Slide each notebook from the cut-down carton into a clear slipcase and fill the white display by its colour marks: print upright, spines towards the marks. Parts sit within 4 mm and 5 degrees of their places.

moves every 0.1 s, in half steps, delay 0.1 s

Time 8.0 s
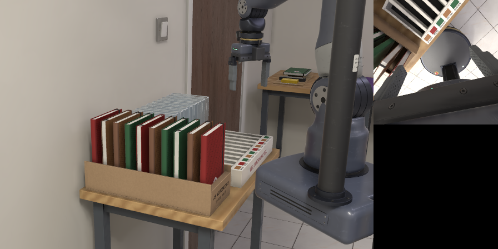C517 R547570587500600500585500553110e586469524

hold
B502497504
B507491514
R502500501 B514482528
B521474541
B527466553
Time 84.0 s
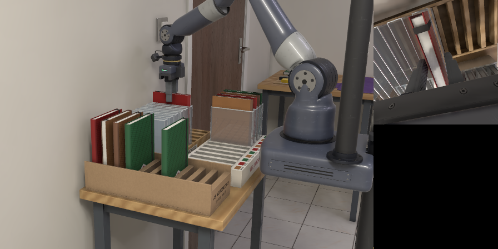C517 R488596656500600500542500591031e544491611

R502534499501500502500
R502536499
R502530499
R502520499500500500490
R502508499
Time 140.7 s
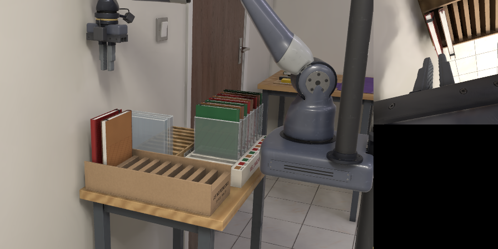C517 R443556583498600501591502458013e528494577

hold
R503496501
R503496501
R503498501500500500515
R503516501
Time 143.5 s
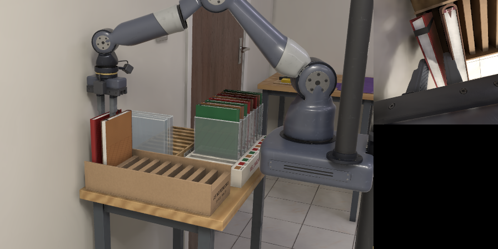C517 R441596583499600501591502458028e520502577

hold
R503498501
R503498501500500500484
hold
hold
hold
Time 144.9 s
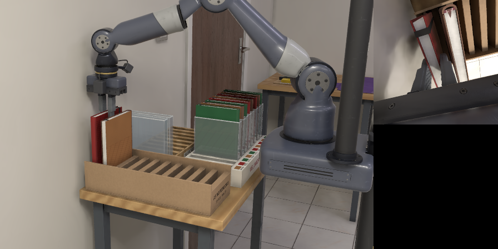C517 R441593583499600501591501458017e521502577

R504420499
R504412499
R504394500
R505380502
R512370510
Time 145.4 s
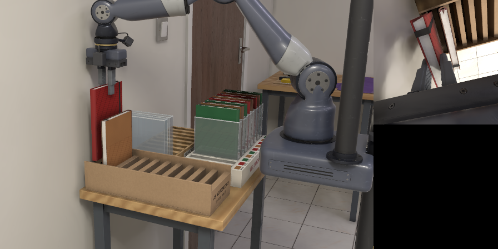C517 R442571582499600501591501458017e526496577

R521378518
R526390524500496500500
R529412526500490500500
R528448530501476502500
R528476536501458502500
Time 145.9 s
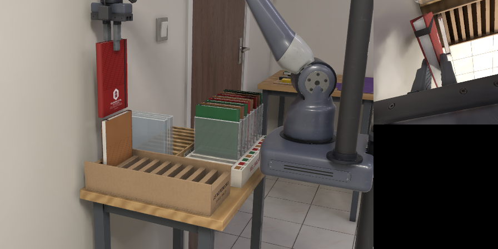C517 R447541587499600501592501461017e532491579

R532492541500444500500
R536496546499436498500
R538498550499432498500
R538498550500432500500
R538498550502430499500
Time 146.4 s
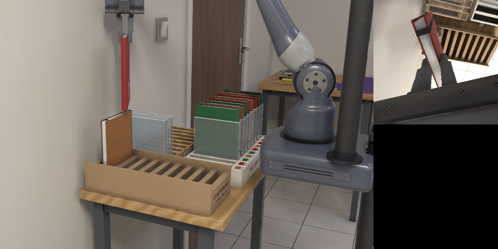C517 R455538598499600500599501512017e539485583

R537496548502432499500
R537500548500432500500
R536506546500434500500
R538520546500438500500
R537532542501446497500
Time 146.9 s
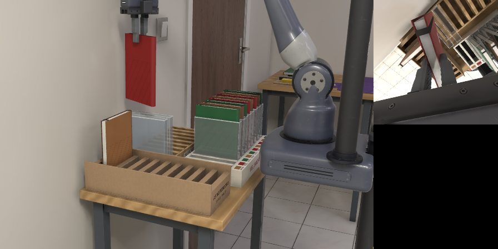C517 R465540611499600500572501569017e547481587

R530534536501456497500
R522528526500466500500
R514516516500480500500
hold
hold
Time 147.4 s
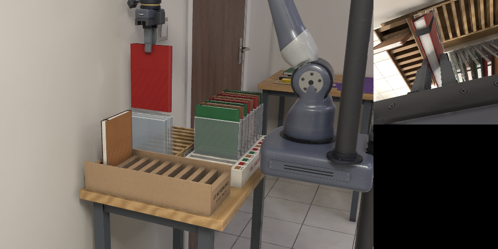C517 R472548620500600500542500591017e551479589

hold
R500500500
R498504501
R498504501
hold
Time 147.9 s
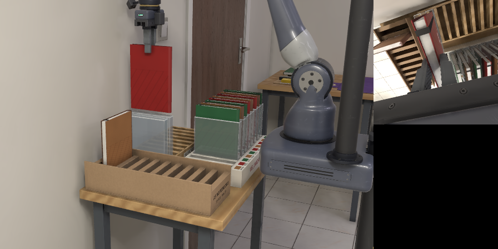C517 R471549620500600501542499591017e550480589

hold
hold
R504498499
R504502499
R503504501
R503506501
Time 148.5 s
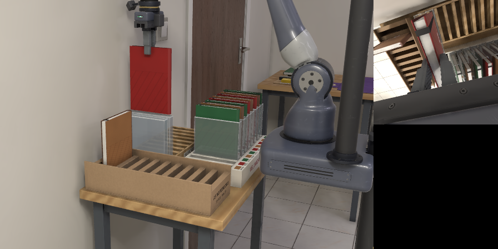C517 R471550619500600500542499591017e550480589

R503506501
R502506499
R502506499
R504506499
R504502500
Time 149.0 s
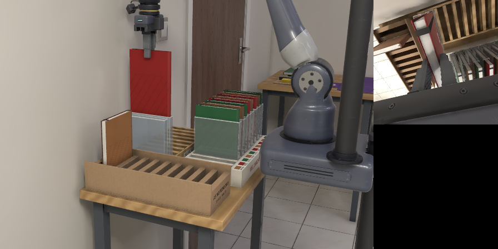C517 R471552620500600501542499591017e549480590

R503498501
hold
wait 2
R503520501
R503546501
R503568501
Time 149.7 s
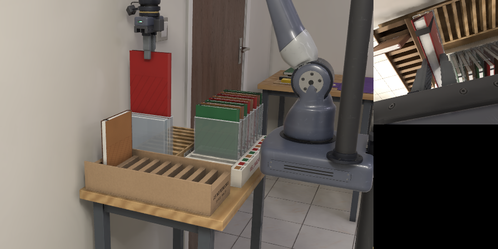C517 R471555620500600501542499591017e549480590

R502580499
R502586499
R503586501
R503586501
R503580501
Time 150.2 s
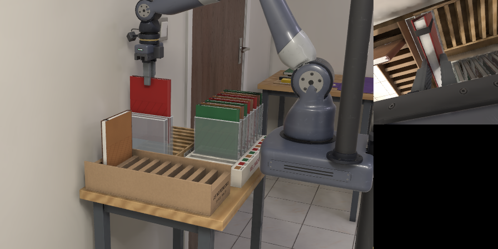C517 R471577620500600501542499591017e543484592

R502566499
R504548500
R504526500
R504514500498500501514
R502504499
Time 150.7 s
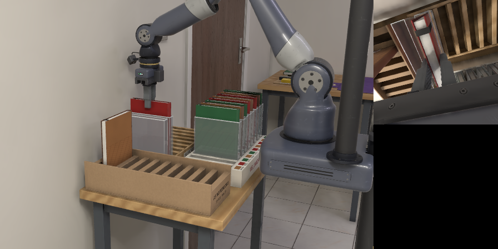C517 R471594620500600500542500591017e537489594

hold
hold
hold
hold
hold
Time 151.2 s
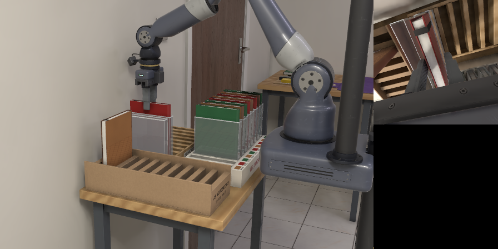C517 R471594620500600500542500591031e537489594

hold
R502500499
hold
hold
hold
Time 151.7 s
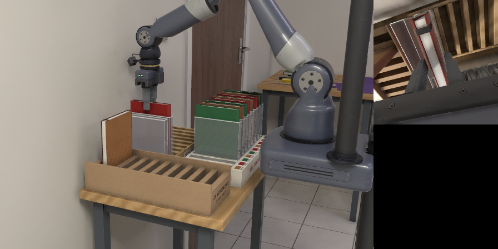C517 R471595620500600500542500591031e537489594

hold
hold
R504512499
R507528497
R506538500
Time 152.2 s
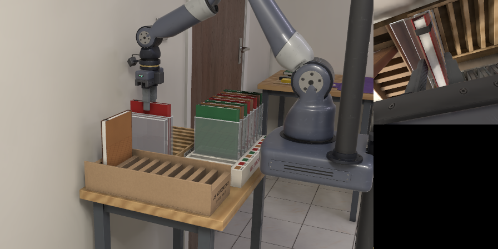C517 R471596620500600500542500591031e537489594

R503540501
R503534501
R504524499500500500490
R502510499
hold
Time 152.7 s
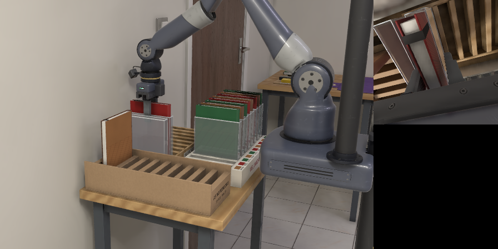C517 R471605619500600500542500591031e533493596

hold
R503496501
R503482501
R502460499
R502430499501500502500
R509410497
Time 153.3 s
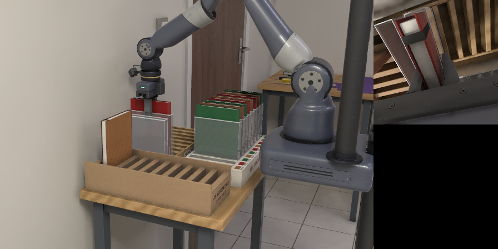C517 R471602619500600500542500591023e534492595

R532424488
R557452477
R586478466
R607494456
R619500452
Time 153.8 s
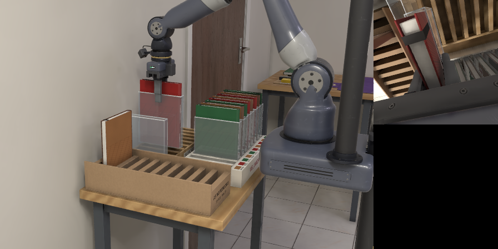C517 R483587615499600500542500591023e549480590

R620500451
R619500452
R613500454
R593500463
R565498474
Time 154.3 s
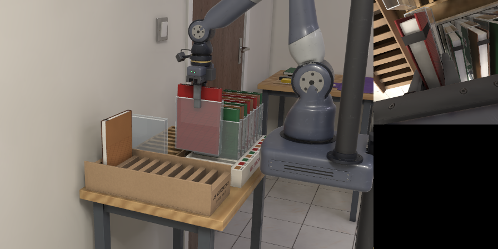C517 R514588601499600500542500591023e572471581

R530498489
hold
R501496502
hold
R500498500
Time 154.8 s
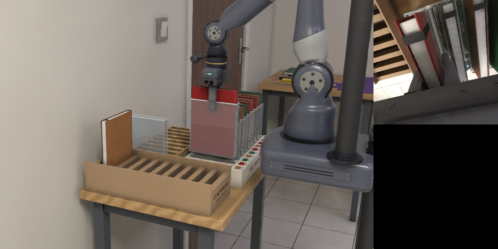C517 R522589598500600500542500591023e579470579

R501510502
R501520502
R501520502
R501518502
R503526501
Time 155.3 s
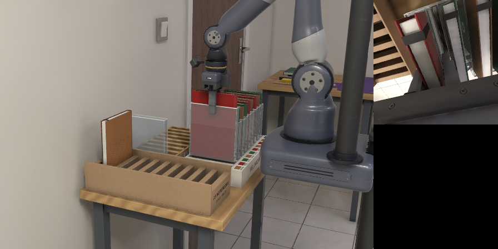C517 R522592598500600500542500591023e576470580

R502536499
R502542499
R500544500502500499500
R500530500
R502518499500500500505
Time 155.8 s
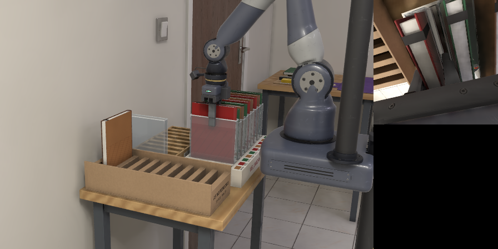C517 R522603598500600501542500591023e565473583

hold
hold
hold
hold
hold
R500478500
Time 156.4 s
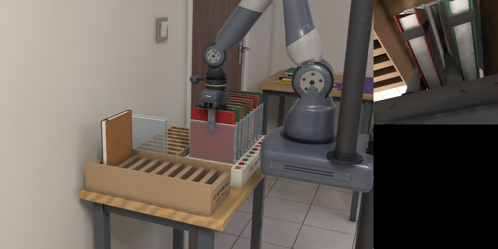C517 R522605598500600501542500591028e563473584

R500452500
R502422499
R500404500
R490408497500492500500
R474430493499482498500
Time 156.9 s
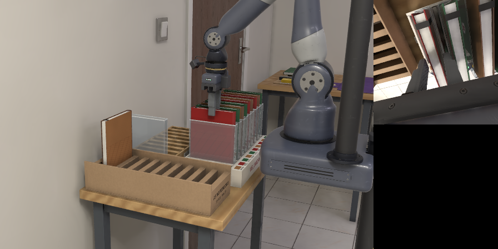C517 R522590598499600501542500591028e578470579

R448462485499468498500
R422486480500452500500
R408502477500442500500
R401506475500438500500
R400506473500438500500
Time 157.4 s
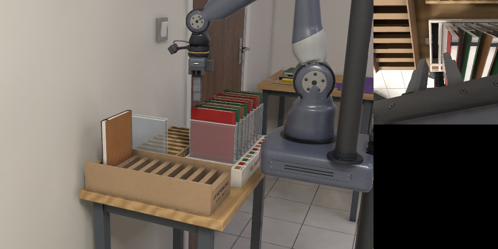C517 R506580593500600501508499600028e572471578

R398504474500436500500
R400504473500436500500
R403506474499438503500
R401506475499438503500
R398504474500436500500
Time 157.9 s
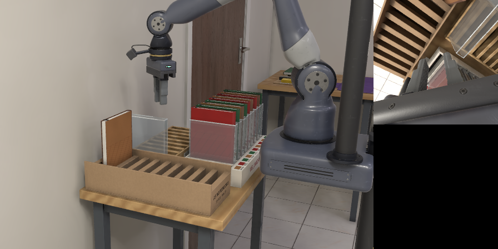C517 R478582586500600501451499587028e550478578

R400504473500436500500
R408504477501440502500
R427502482499454503500
R450502486499468503500
R476500494501484502500
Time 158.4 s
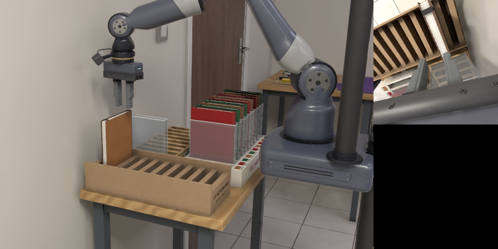C517 R453584580500600501412500548028e531491576

hold
hold
hold
hold
hold
hold
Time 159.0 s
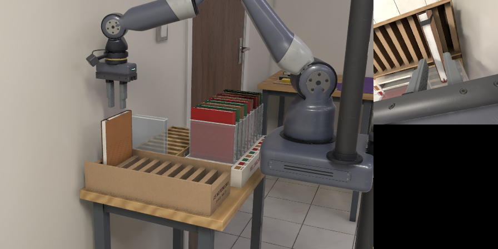C517 R449584579500600501409499542028e529493576

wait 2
R503514501
R502532499
R502548499
R503550501
R503540501
R503524501498500501483
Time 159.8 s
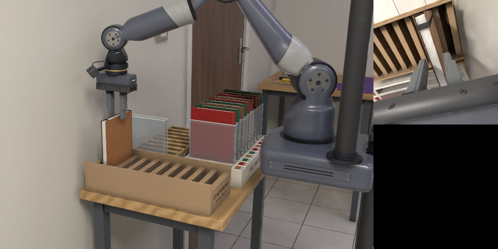C517 R449593579500600501409499542028e526496576

R503510501
hold
hold
R503496501
R503480501500500500494
R503460501
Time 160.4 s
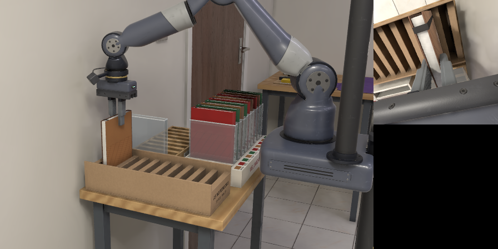C517 R449597579500600500409500542017e524498576

R502432499
R502410499
R502388499
R503380501
R504378505
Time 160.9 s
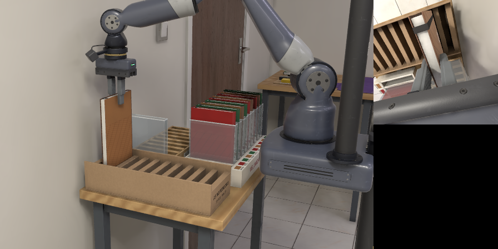C517 R449578579500600500409500542017e530492576

R506378511
R510380520
R513386529
R516412530501506502500
R516444526501518502500
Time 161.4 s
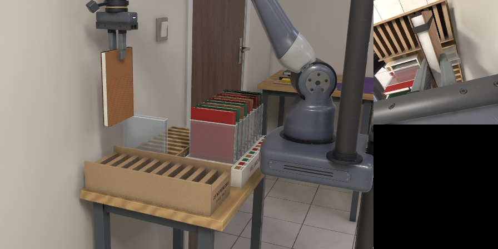C517 R451546582500600500409500542017e536487577

R517470528500536500500
R520488531500550500500
R521498535500560500500
R524498536500564500500
R525498538500566500500
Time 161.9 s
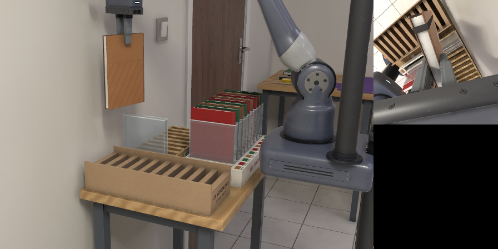C517 R455538590500600501430499572017e540485580

R524496536500564500500
R525496538500566500500
R524498536498566501500
R524504536498562501500
R524510536500560500500
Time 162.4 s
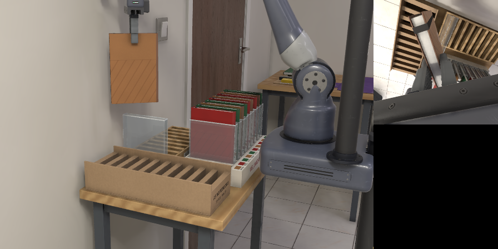C517 R461539600500600500486500599017e544482583

R521520535500556500500
R521530533500552500500
R519532529500542500500
R515526522500530500500
R509514514500516500500
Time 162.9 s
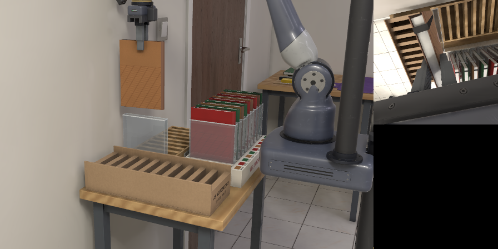C517 R466546609500600500535500594017e548480586

hold
hold
R502496499500500500500
R502498499
R502508499500502500500
R503520497
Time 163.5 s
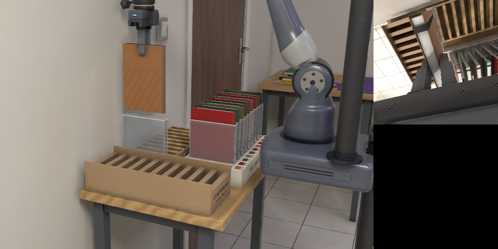C517 R467548611500600500542500591017e548480587

R503522497
R504518499
R503532501
R503552501
R503570501
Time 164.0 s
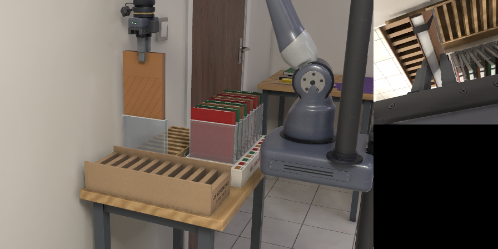C517 R467555610500600500542500591017e547481587

R504582500
R504588500
R503584501
R503586501
R503580501
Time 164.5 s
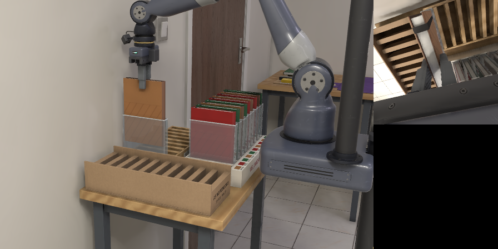C517 R467578610500600500542500591017e542484588

R504568500
R504550499
R502528499
R502516499501500502514
hold
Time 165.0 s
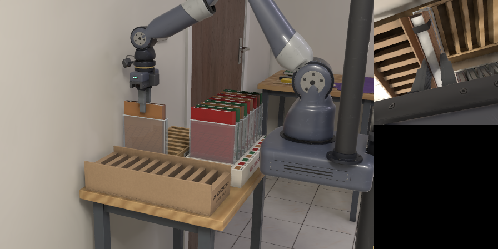C517 R467595610500600500542500591017e535489590

R504500500
hold
hold
hold
hold
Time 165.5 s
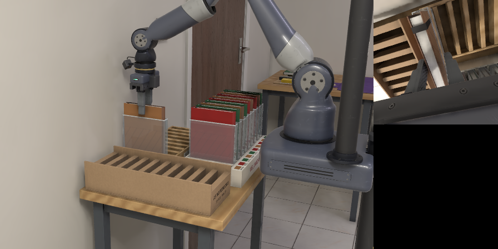C517 R467596610499600500542500591031e535489590

hold
hold
R500512500
R500524500
R501534502
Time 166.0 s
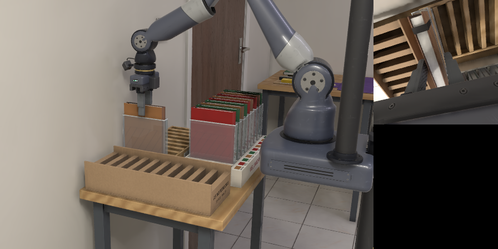C517 R467598610500600500542500591031e535490590

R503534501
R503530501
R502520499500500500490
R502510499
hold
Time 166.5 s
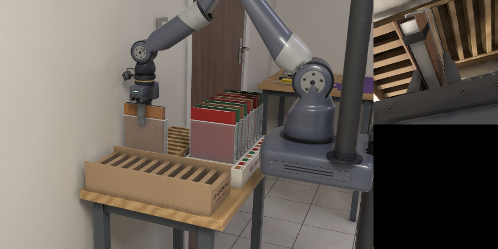C517 R467605610500600500542500591023e531493591

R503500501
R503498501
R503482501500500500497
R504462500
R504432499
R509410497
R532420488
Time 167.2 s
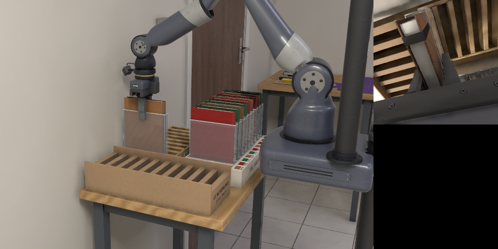C517 R467599610500600500542500591023e534490590

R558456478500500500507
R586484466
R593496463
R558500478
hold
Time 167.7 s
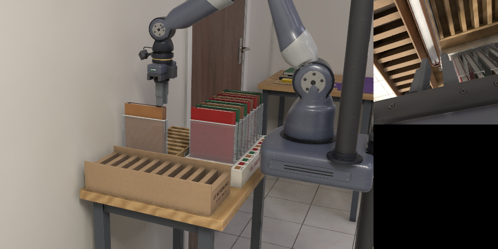C517 R483587604499600501542500591021e550479585

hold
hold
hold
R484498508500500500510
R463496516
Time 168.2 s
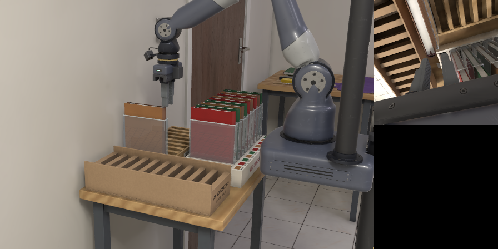C517 R486587603500600501542500591021e552478585

R443494525
R432492530
R438494527
R454496519
R476498511
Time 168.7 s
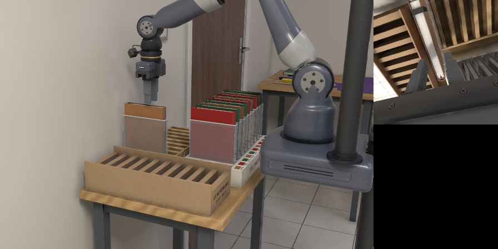C517 R471586609500600501542500591031e541484588

hold
hold
hold
hold
R502498499
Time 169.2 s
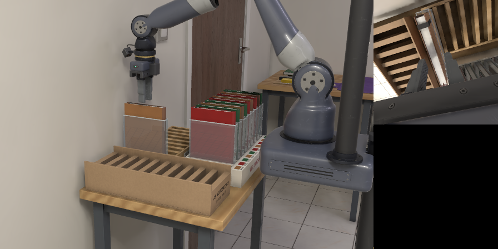C517 R468586610500600501542500591031e539486589

hold
hold
R502498499
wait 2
R500516500499500498500
R500534500
R500546500
R503552501
R503554501
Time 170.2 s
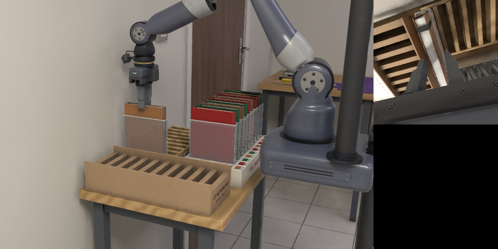C517 R467592610501600500542499591031e536489590

R503552501
R503542501
R503530501
R502514499
hold
